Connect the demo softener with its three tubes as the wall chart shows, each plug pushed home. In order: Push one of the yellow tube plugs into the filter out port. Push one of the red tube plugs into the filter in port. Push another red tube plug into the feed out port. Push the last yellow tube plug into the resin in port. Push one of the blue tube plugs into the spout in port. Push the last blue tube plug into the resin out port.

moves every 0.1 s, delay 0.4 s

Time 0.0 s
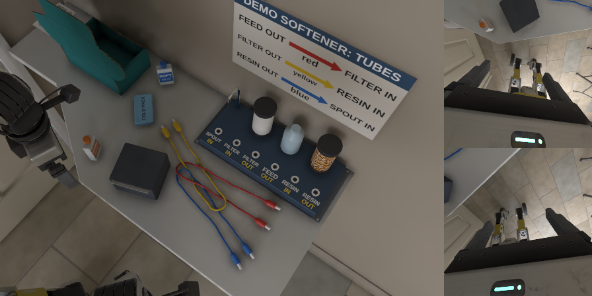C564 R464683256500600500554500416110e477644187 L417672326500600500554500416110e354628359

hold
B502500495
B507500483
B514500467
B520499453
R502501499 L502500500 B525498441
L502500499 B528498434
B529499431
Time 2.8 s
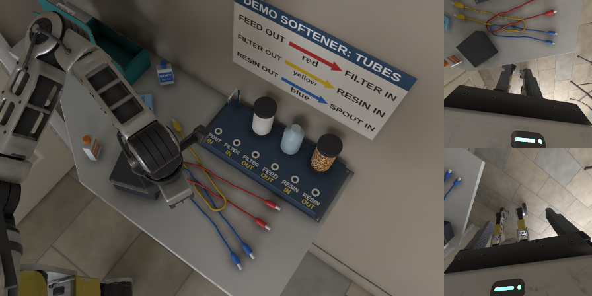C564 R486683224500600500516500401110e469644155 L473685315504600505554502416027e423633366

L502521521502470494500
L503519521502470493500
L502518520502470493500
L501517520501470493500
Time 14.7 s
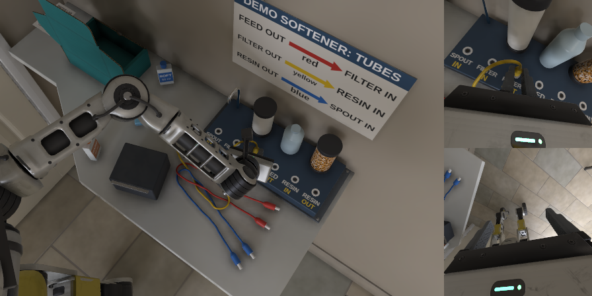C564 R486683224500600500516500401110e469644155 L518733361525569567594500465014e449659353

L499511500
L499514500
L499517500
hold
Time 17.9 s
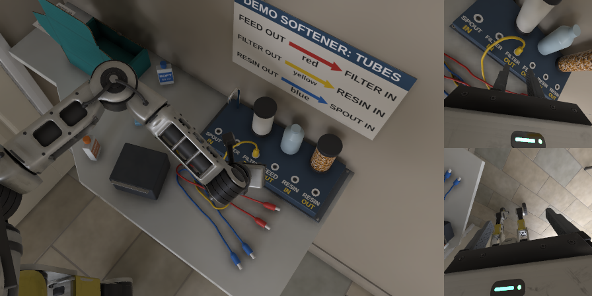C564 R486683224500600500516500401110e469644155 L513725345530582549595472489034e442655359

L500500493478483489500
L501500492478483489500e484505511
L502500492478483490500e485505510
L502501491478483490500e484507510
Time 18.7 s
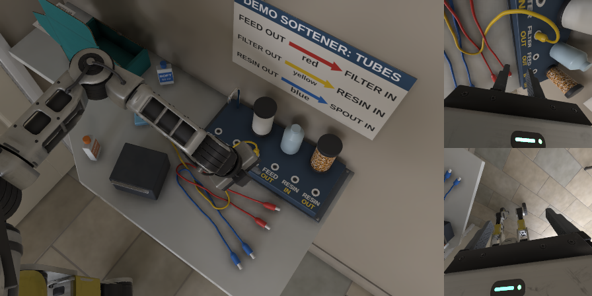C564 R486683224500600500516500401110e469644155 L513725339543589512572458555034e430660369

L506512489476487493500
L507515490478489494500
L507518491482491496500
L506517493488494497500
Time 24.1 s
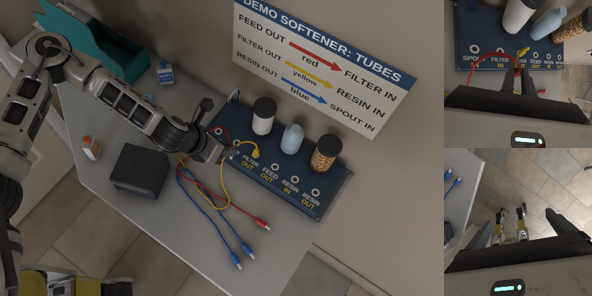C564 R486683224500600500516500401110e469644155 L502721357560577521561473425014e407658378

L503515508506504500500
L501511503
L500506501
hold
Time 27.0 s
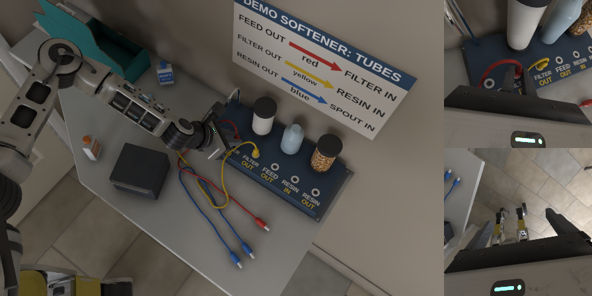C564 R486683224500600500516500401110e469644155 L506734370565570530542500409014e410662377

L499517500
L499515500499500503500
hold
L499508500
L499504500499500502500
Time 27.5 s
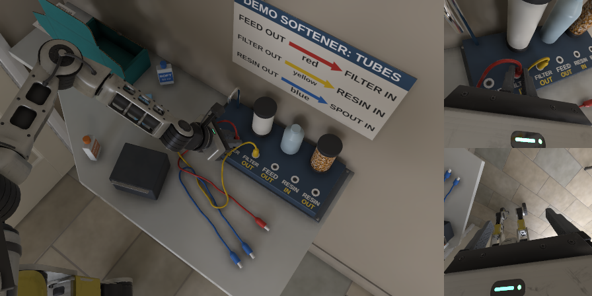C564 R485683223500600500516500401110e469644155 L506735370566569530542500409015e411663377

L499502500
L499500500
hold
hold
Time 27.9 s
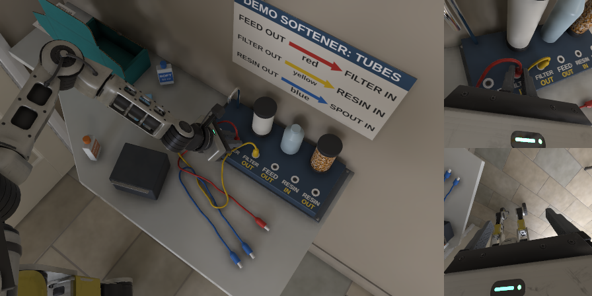C564 R485683223500600500516500401110e469644155 L506735370566569530542500409014e411663377

L499500500500500501517
hold
hold
L500500499
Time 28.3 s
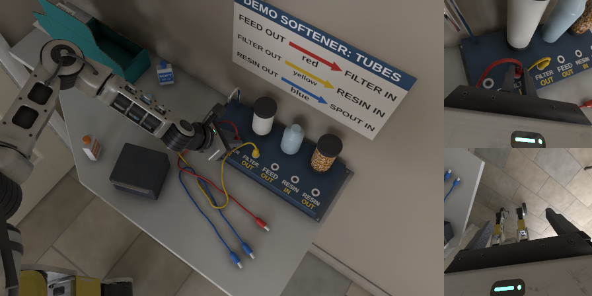C564 R486683224500600500516500401110e469644155 L506735370565570530542500409014e411663377

hold
L498498498
L495495497
L490488495500500499503
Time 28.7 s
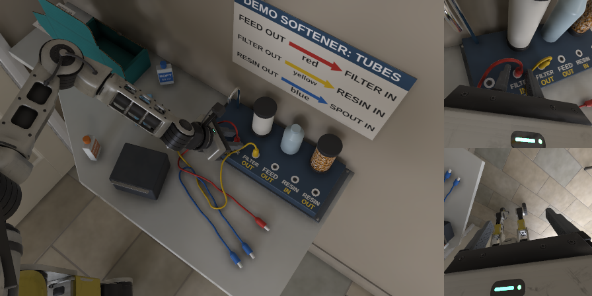C564 R486683224500600500516500401110e469644155 L506735370565570530542500409031e411663377

L485481493
L483476490499500500500
L483474488497498501500
L490472484492495501500
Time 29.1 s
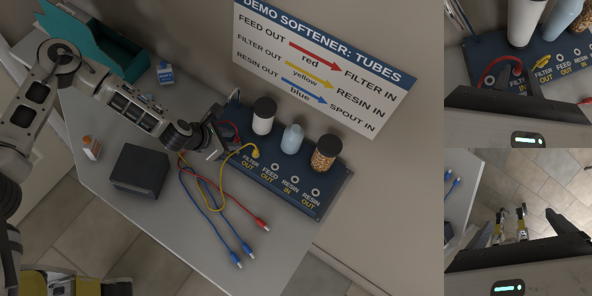C564 R486683224500600500516500401110e469644155 L503733369565570530542500409034e408662378

L499470480486491501500
L506471477481487501500
L511472474478484502500
L513474475476482503500
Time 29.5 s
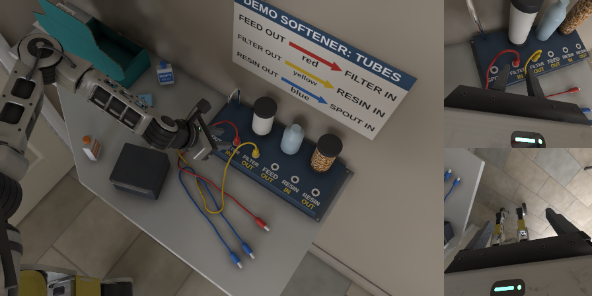C564 R486683224500600500516500401110e469644155 L497723364564571529544497410034e401661379

L513477476476481503500e522485494
L511482477477481503500e520488494
L510486478478481503500e518491494
L510491478478480503500e516496495
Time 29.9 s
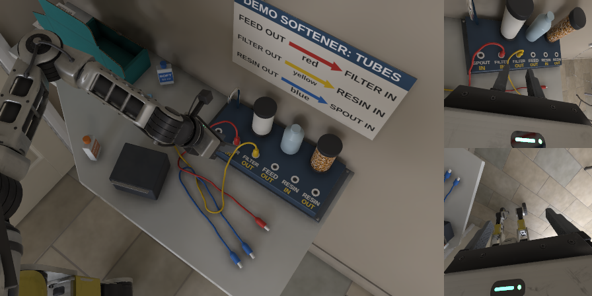C564 R486683224500600500516500401110e469644155 L500709353556581517564471429034e407657378

L510493480478480502500e514498495
L509498481478480503500
L508502482477480503500
L507507482477481502500
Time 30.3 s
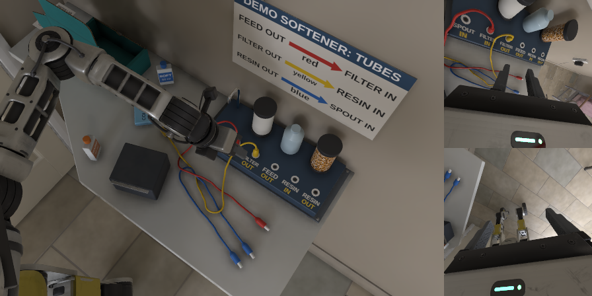C564 R486683224500600500516500401110e469644155 L504703344550587506580457459034e413653376

L507511483478481502500
L506515485478481503500
L506520485477481503500
L505525486476482503500
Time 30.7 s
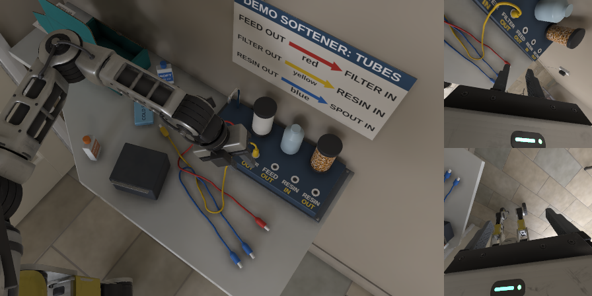C564 R486683224500600500516500401110e469644155 L509703335546588488589454506034e419653374

L504530487476483503500
L503535489476483504500
L502540489477484505500e502517499
L503541490480487504500
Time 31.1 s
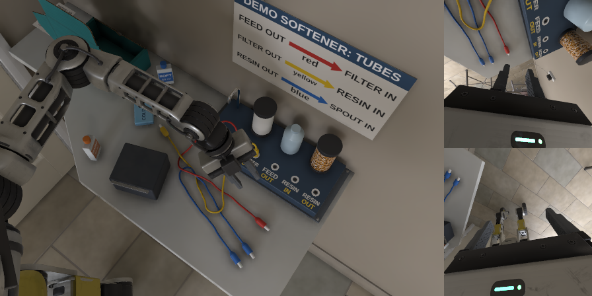C564 R486683224500600500516500401110e469644155 L511712328548583472583467544034e420659374

L504538491484491503500
L503529493490494502500
L503517496
L502508498
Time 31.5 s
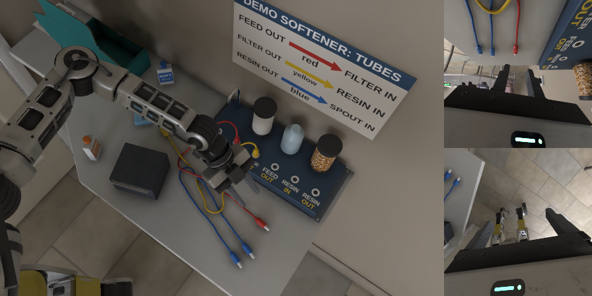C564 R486683224500600500516500401110e469644155 L513728323551574457571492570034e421666373

L500503499500500500500
hold
hold
hold
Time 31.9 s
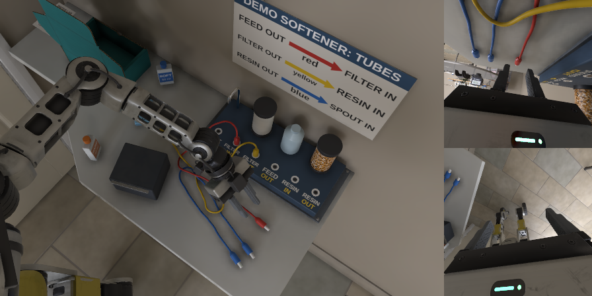C564 R486683224500600500516500401110e469644155 L514737321552571453567500574034e423671372

L504504498500501500500
L507509495
L510514491500501500500
L512515490500501499500
L511515490
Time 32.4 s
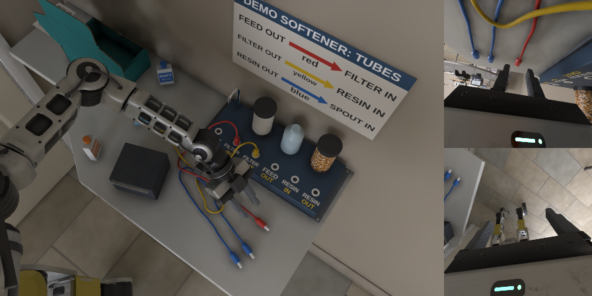C564 R486683224500600500516500401110e469644155 L514737321552571453567500574034e423672372

L509512492
L506508494
L503504497
L501502499
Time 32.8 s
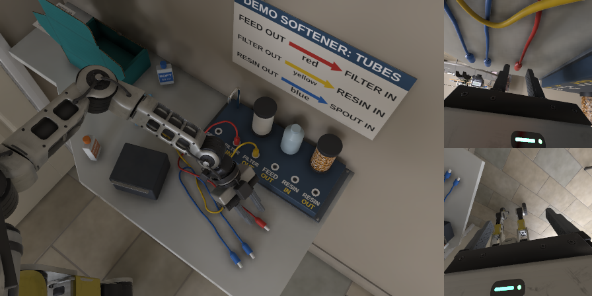C564 R486683224500600500516500401110e469644155 L518743317551571452569500573034e429676368

hold
hold
L500502500500500500465
hold
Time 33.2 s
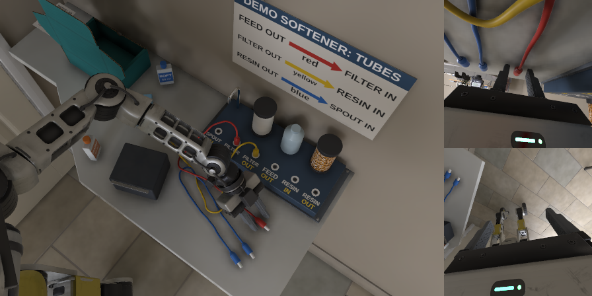C564 R486683224500600500516500401110e469644155 L520746315551571452569500573035e431678366

hold
hold
hold
hold
L501497500
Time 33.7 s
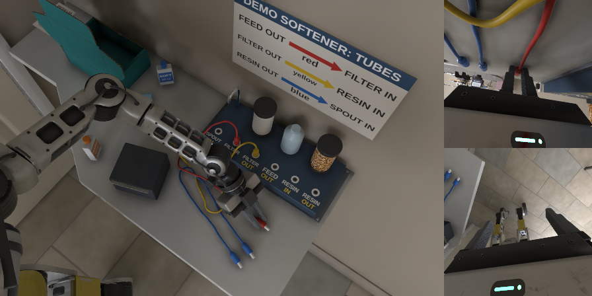C564 R486683224500600500516500401110e469644155 L520746315552571451569500573014e431678366

L501491501501500500500
L502484505505502501500
L503481510511504502500
L505483515518506502500
L506487519523508502500e514473494
L505489521525510503500
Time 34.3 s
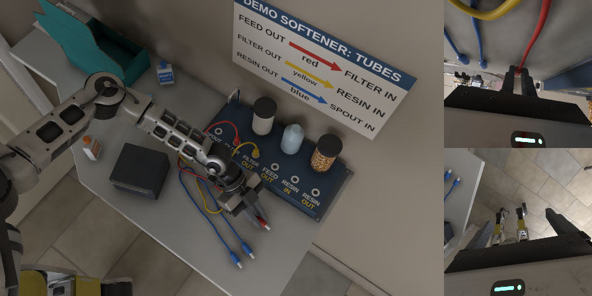C564 R486683224500600500516500401110e469644155 L521742316551572453570498572014e431675367

L505490520526511504500
L504491519526512504500
L504491519526513504500
L503491518525514505500
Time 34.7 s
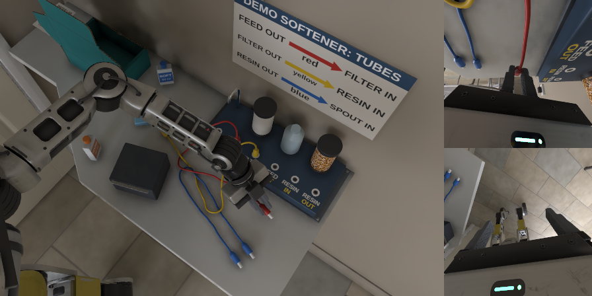C564 R486683224500600500516500401110e469644155 L523737323545584469576482562014e435667366

L503491517525514506500
L504491518525514506500
L505491518524514506500
L505492517524514507500
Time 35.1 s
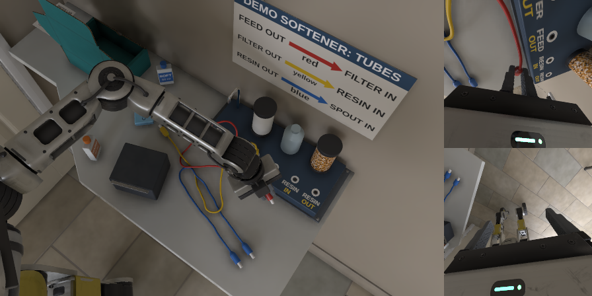C564 R486683224500600500516500401110e469644155 L524733331536593496587467536014e441659361

L505492517524514508500
L505493518525513508500
L506493518525512508500
L507495517524511509500
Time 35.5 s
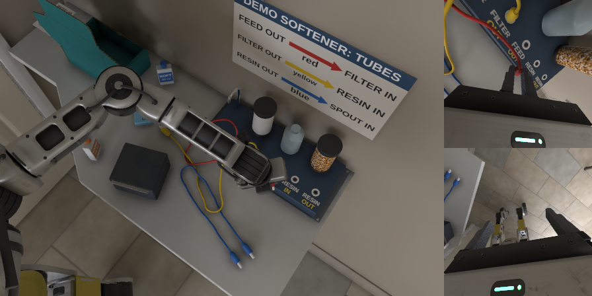C564 R486683224500600500516500401110e469644155 L527728340529592527595469501014e448654352

L506498516522510509500e512507483
L505505513517508507500e509515489
L503511509512505505500e507519492
L501513505506502503500e503516496
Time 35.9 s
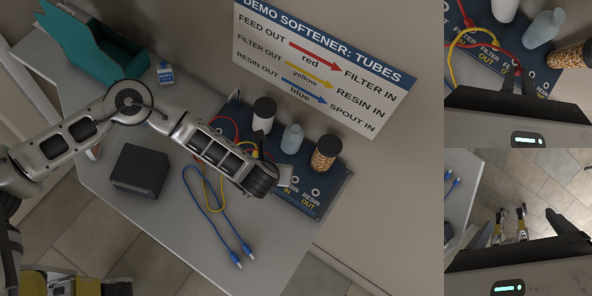C564 R486683224500600500516500401110e469644155 L529726347526580554596486474014e454652344

L501510501
L500505500500500500500
hold
hold
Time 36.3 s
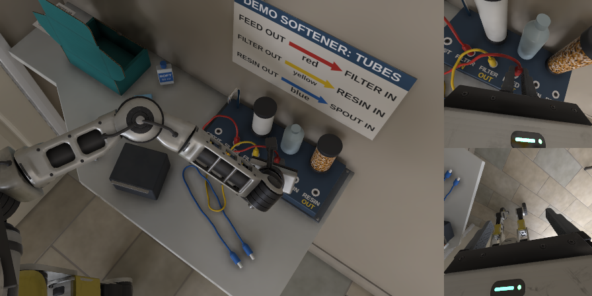C564 R486683224500600500516500401110e469644155 L531729351524571566594500465014e457659340

L500500500
hold
hold
L500501500501500500500
L500503500502500499500
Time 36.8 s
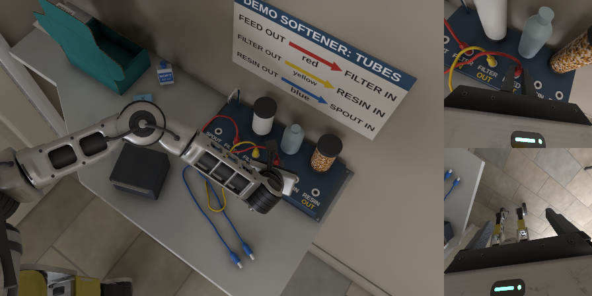C564 R486683224500600500516500401110e469644155 L531731351524571566594500465014e457660340

L499504500
L499504500
L500504500
L500505500
L500506500
L500507500
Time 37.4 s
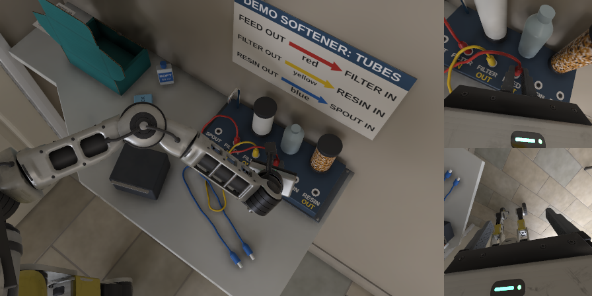C564 R486683224500600500516500401110e469644155 L531732351525569567594500465014e457661339

L500506500
hold
hold
L500507500
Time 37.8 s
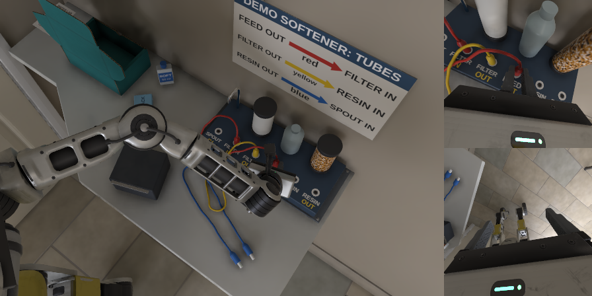C564 R485683224500600500516500401110e469644155 L530733352525569568594500465014e458662339

L500511500499500501500
L500514500
L500517500498501501500
hold
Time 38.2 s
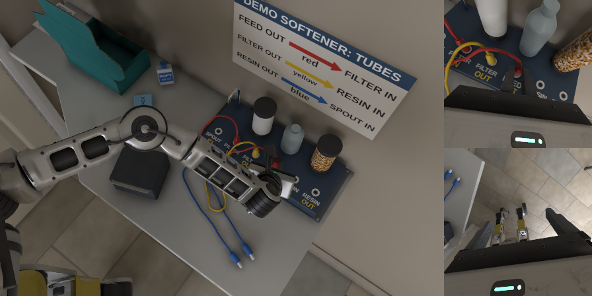C564 R485683224500600500516500401110e469644155 L530734352525569568594500465014e458662339

hold
L500508500
L500504500
L500502500
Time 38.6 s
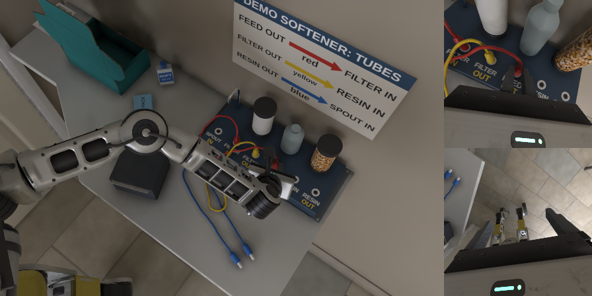C564 R485683223500600500516500401110e469644155 L531735352525568568594500465014e458664338

L500500500
hold
hold
L500500500500500500517
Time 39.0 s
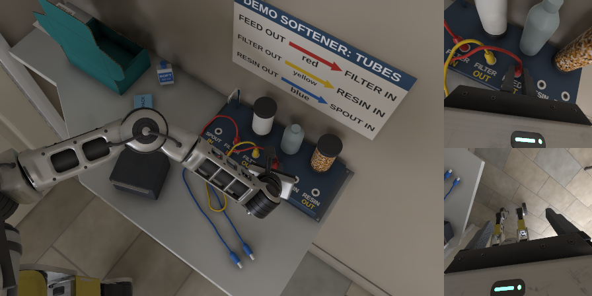C564 R486683224500600500516500401110e469644155 L531735352525569568594500465014e458663338

hold
hold
hold
L499498498
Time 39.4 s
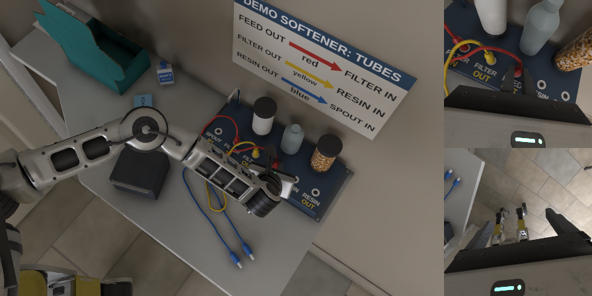C564 R486683224500600500516500401110e469644155 L531735352525570567594500465019e458663339

L498494495
L496488490500500500503
L495482484
L492479480500499499500
L491479480499497498500
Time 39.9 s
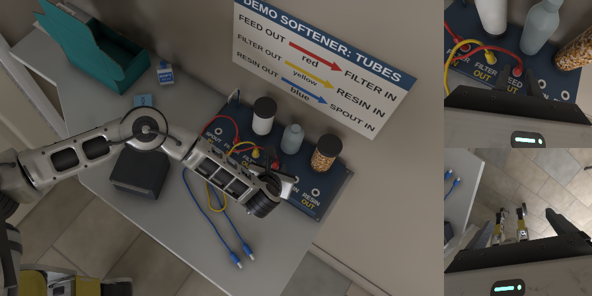C564 R486683224500600500516500401110e469644155 L530734351525570567594500465031e458662339

L490484485497493495500
L489490491495487492500
L487496497493482488500
L486500501491478485500
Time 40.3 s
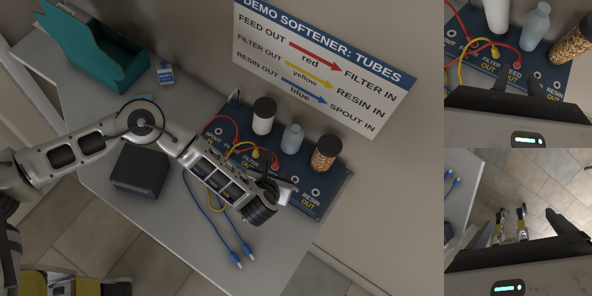C564 R486683224500600500516500401110e469644155 L527726343525570567594498466034e457656339

L487502504491476484500
L487502504491475485500
L487502504492475485500
L488501505493475485500
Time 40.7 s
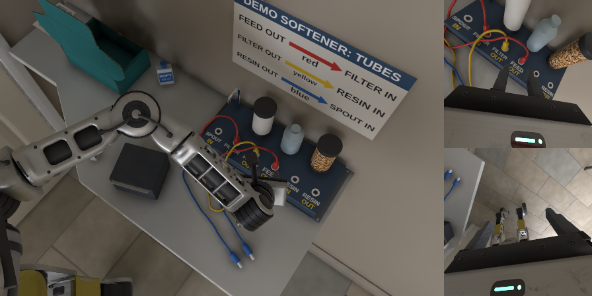C564 R486683224500600500516500401110e469644155 L522723341522572566598483487034e456655341

L487501506493474485500
L487501506494474485500
L487501506495474486500
L487500506495474486500e494500508
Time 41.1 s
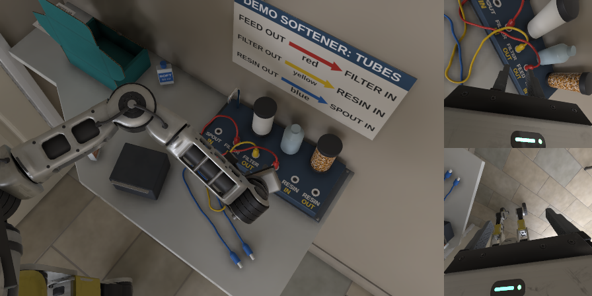C564 R486683224500600500516500401110e469644155 L516724343514576563586459530034e453656347

L487500507495473486500
L487499508496473486500
L487500508497473487500
L487500508497472487500
